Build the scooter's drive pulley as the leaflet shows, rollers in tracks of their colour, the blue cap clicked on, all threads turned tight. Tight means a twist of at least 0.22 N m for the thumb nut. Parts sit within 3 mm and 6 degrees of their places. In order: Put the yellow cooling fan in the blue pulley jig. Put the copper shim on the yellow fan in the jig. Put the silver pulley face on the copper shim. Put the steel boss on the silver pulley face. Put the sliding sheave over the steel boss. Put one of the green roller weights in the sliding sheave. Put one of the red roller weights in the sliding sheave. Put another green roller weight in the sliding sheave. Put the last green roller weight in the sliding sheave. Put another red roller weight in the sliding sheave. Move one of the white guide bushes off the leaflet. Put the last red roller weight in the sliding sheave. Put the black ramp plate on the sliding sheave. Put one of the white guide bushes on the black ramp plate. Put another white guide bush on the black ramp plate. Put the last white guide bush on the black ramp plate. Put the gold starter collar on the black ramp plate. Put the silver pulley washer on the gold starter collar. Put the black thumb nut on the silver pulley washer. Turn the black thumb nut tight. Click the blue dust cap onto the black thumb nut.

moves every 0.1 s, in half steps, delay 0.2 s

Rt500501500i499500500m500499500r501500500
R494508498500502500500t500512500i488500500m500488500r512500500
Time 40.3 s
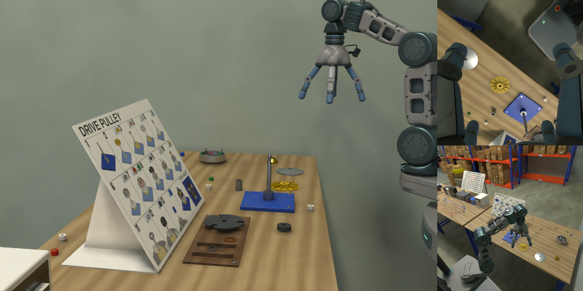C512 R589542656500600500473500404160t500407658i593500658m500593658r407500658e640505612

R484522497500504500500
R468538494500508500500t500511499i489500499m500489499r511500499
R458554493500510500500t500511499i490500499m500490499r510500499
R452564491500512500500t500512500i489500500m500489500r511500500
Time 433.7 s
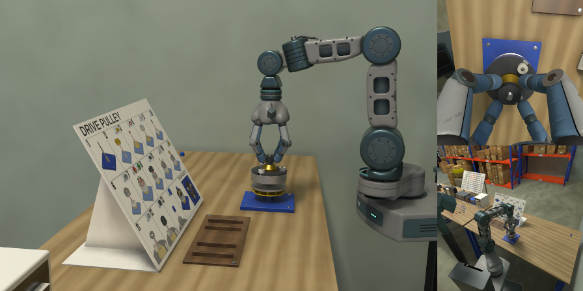C512 R537580607501600500421501561041t500470657i530500658m500530657r470500657e604502586

R500500500498388499500
R500500500498388499500
R500500500500390500500e500502500
R500500500500390500500
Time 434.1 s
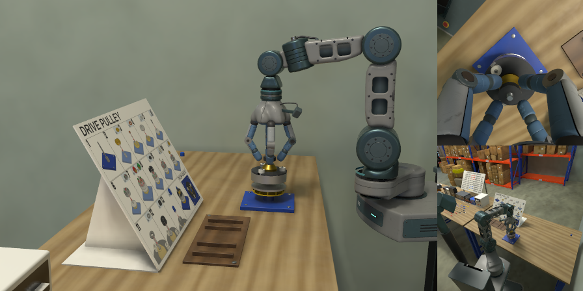C512 R536580607500600500401500485041t500470657i530500658m500530657r470500657e604502587

R500500500500390500500
R499500502500388500500
R500500500500388500500
R501498498498390499500
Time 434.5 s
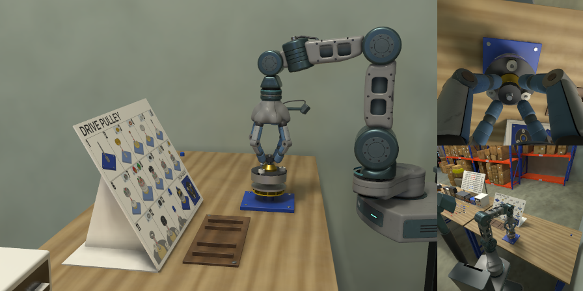C512 R536580607500600500442500419041t500470657i530500658m500530657r470500657e605503588

R500500500498390499500
R499500502500388500500e501500503
R500500500500388500500
R503500499500390500500
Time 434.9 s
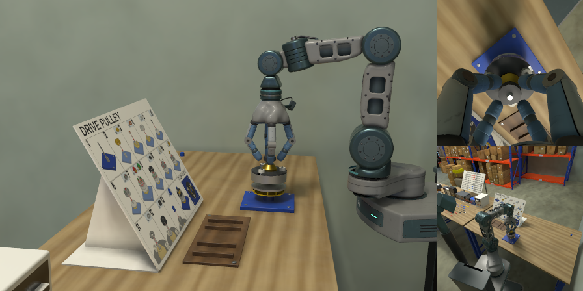C512 R536580607501600500519500402041t500470657i530500658m500530657r470500657e605503590

R499500502498398499500
R499500502498434499500
R500500500499474502500
hold
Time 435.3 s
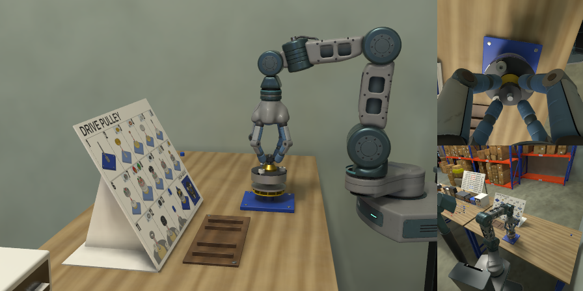C512 R536580607501600500581499441041t500470657i530500658m500530657r470500657e605503592

hold
hold
Rt500505500i494500500m500495500r504500500
R500500500500502500500
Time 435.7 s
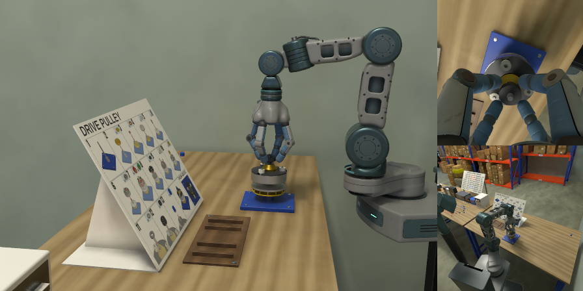C512 R536580607500600500584500445041t500470657i530500658m500530657r470500657e606503592

R500500500500504500500t500505500i494500500m500495500r504500500
R500500500500514500500t500505500i494500500m500495500r504500500
R500498500501552498500t500505500i499500499m500499500r504500500
R500500500501590498500t500499500r501500501
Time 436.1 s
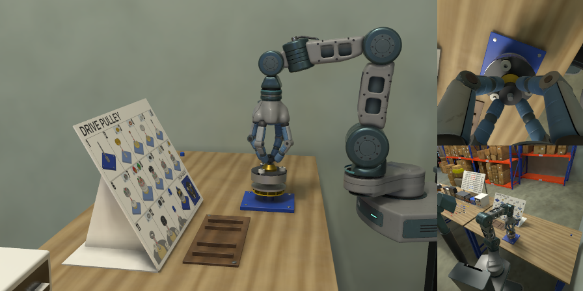C512 R537580607500600500581500441031t500475658i525500658m500526658r474500657e606503591

R500500500500610500500t500503498i493500497m500494497r504500498
R500500500502614501500t500506497i487500495m500488495r508500496
R500500500502616501500t500509496i485500494m500486494r512500494
R500500500500616500500
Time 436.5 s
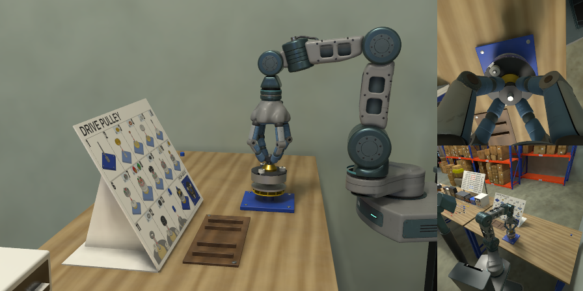C512 R537580607501600500522500402030t500476657i524500658m500525657r475500657e605503590

R498498499500616500500
R498498499500614500500
R498498499502614501500
R498498499502614501500
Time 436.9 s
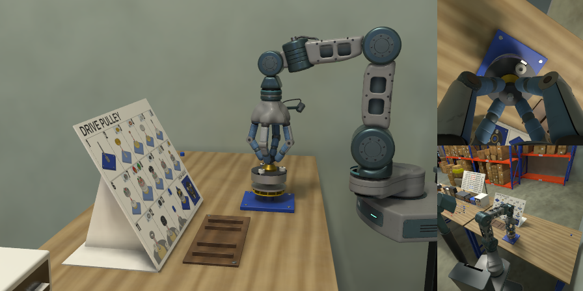C512 R537580607501600500442500418029t500477657i524500657m500524657r476500657e605503588

R498498499500616500500
R498498499500616500500
R498498499500616500500
R498498499502614501500
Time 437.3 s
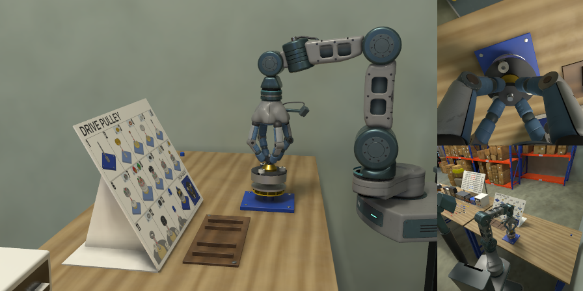C512 R537581607501600500401501488029t500477657i524500657m500524657r476500657e604503587

R497498501502614501500
R499498502500616500500
R499498502500616500500
R499498502500614500500
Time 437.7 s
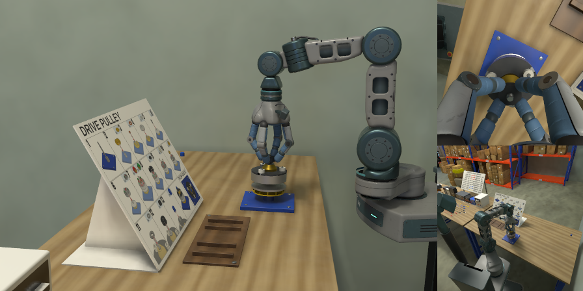C512 R537581607500600500424500566029t500477657i523500657m500524657r476500657e604503586

R500498500502614501500
R500498500502616501500
R499498502500616500500
R499498502500614500500
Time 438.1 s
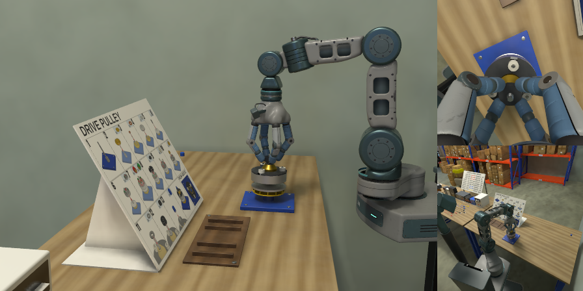C512 R537581607500600500498500600029t500477657i523500657m500524657r476500657e604503586

R500500500500614500500
R500500500500616500500
R500498500501616498500
R500498500501612498500
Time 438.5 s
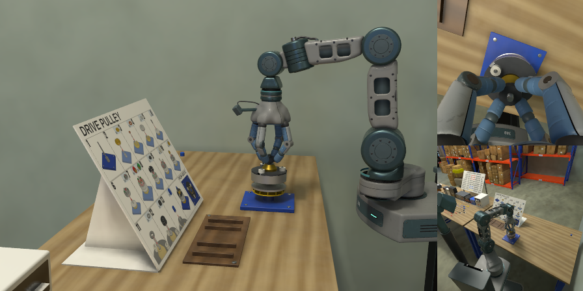C512 R536581607500600500572500569029t500477657i523500657m500524657r476500657e604503585

R500498500502596501500
R500498500502572501500
R500498500500540500500
hold
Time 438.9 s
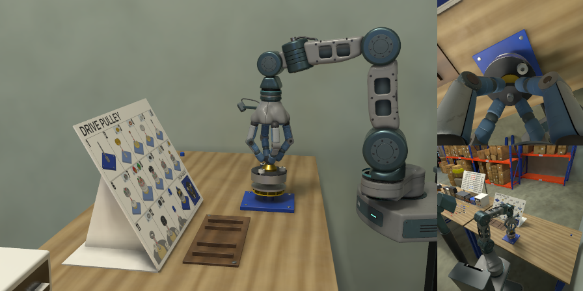C512 R536581607501600500600499507029t500477657i523500657m500524657r476500657e604503585

R500498500500502500500t500506498i489500496m501489496r509500496
Rt500505498i491500497m501491497r507500497
Rm501491496
Rt500503499i495500498m500495498r504500498
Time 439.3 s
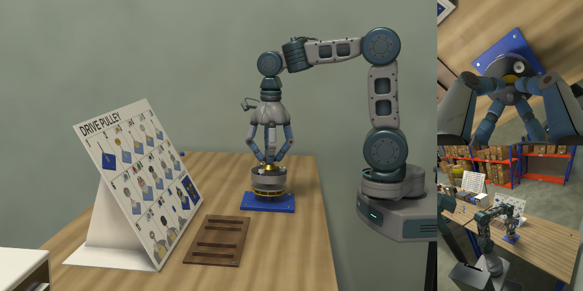C512 R536581607501600500600499501029t500476657i524500658m500525658r475500657e604503585

Rt500501500i500500499m500500499r501500500
R500500500500496500500t500498500i502500500m500502500r498500500
R500500500500494500500t500496500i504500500m500504500r496500500
R500500500498470499500t500495500i504500500m500504500r495500500
R500500500498430499500t500496500i504500500r497500500
R502500501498400499500e499502496
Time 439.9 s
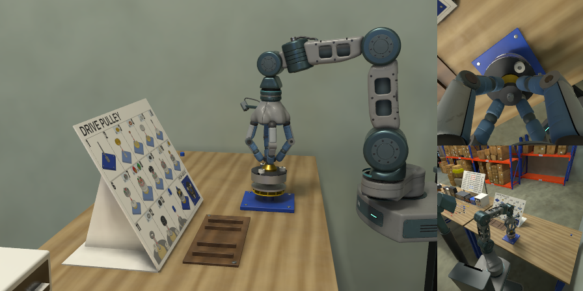C512 R536581607501600500600499510037t500472657i528500658m500529658r472500657e604503585

R502500501499390502500t500499500
R503500499499390502500t500499500r499500500
R499500502500390500500
R497500501500388500500
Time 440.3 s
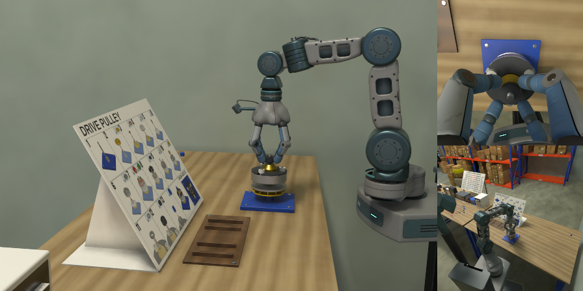C512 R537581607500600500566500575041t500470657i530500658m500530658r470500657e604503585

R500500500498388499500
R500500500498388499500
R499500502500388500500
R500500500500388500500
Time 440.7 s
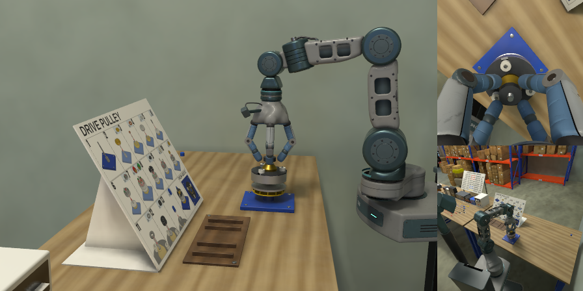C512 R537581607501600500491500600041t500470657i530500658m500530658r470500657e604503585

R500500500500390500500
R500500500498390499500
R500498500498388499500
R500500500500388500500e499500497
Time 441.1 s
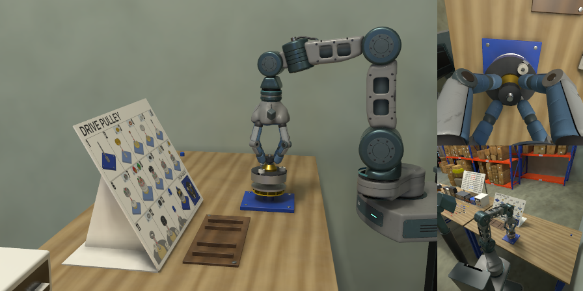C512 R536581607500600500422500562041t500470657i530500658m500530658r470500657e604503586

R500500500500390500500
R501500498500390500500
R499500502500388500500
R499500502498388499500
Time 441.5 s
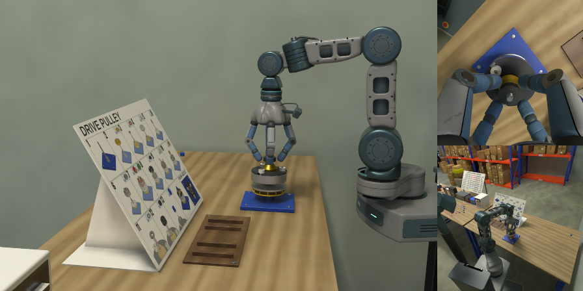C512 R537581607500600500401500486041t500470657i530500658m500530658r470500657e604502586

R500500500498388499500
R500500500500390500500
R500500500500390500500
R500498500500388500500
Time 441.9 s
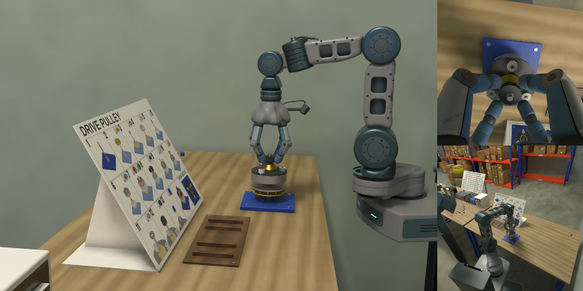C512 R536581607501600500442500419041t500470657i530500658m500530658r470500657e604502588

R500500500500388500500e501500503
R500500500500390500500
R501500498498390499500
R499500502498388499500
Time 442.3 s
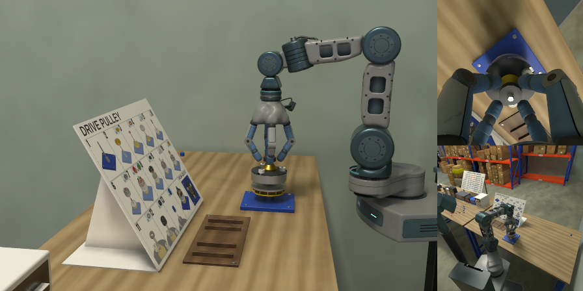C512 R537581607501600500519500402041t500470657i530500658m500530658r470500657e605502589

R499500502497388501500
R500500500499414502500
R500500500500456500500e501500498
R500500500
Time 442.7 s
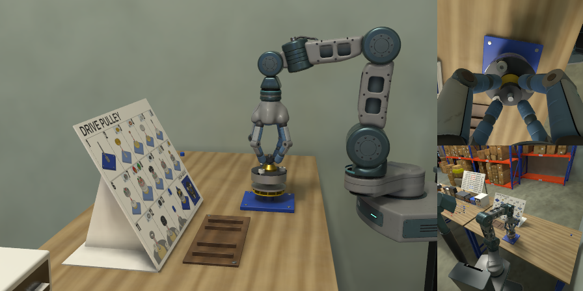C512 R536581607500600500580500441041t500470657i530500658m500530658r470500657e605503592

hold
hold
hold
hold
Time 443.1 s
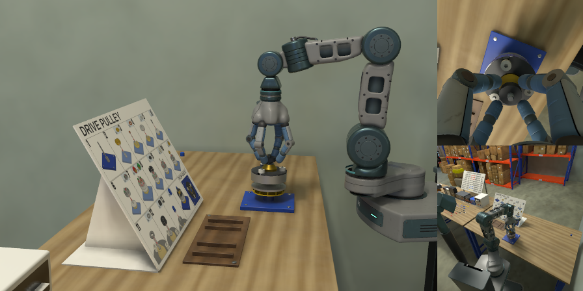C512 R536581607501600500584499445041t500470657i530500658m500530658r470500657e605503591

Rt500505500i494500500m500494500r504500500
R500500500500502500500
R500500500500504500500t500505500i494500500m500494500r504500500
R500500500500514500500t500505500i494500500m500494500r504500500
R500500500500552500500t500505500i499500499m500499499r504500500
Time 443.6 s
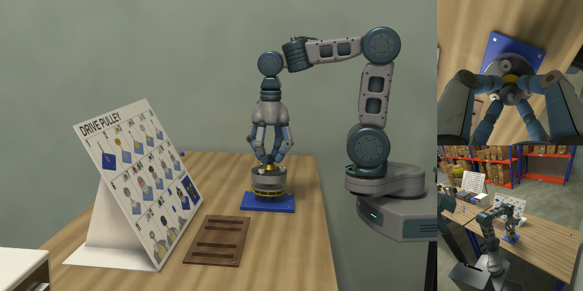C512 R536581607501600500583499444033t500474657i526500658m500526658r473500657e605503591

R500500500502590501500t500500499r504500500
R500500500502610501500t500502499i494500498m500494498r502500499
R500500500500614500500t500506497i488500496m500488496r506500497
R500500500500616500500t500509496i484500494m500485494r510500495
